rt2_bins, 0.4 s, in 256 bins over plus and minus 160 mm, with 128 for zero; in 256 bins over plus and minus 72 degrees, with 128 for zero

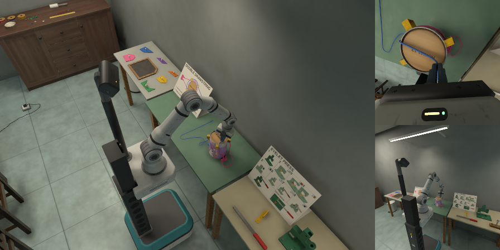R 563 -55 221, -10 8 -99, 42 -90 -12, 3. Base. Camera -224 -936 1718, 33 57 -76, 86 -52 -2

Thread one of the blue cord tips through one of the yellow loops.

0 118 91 122 140 141 90 255 128 128 128
